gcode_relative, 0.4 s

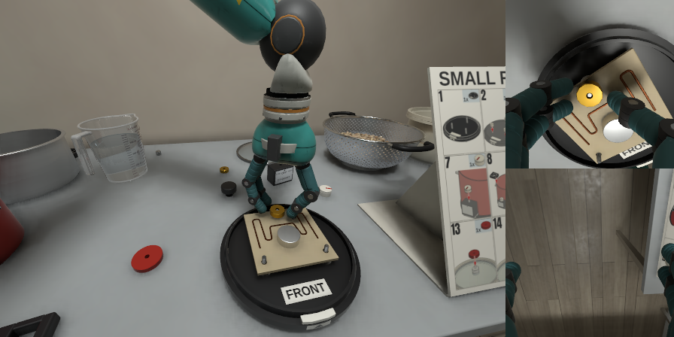R 440 -375 300, 0 0 -100, 71 71 0, 126, tips 0 -75 146, 12 74 147, -12 74 147. L 416 171 59, -1 0 -100, 16 -99 0, 31, tips 0 25 146, 12 -23 147, -12 -23 147. Base. Head 36 29. Camera 181 53 273, 71 51 -48, 59 -81 0

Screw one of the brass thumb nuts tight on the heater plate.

T2 G91 G1 X1.1 Y1.8 Z0.6 A0.7 B-0.5 C51.0 S31.4
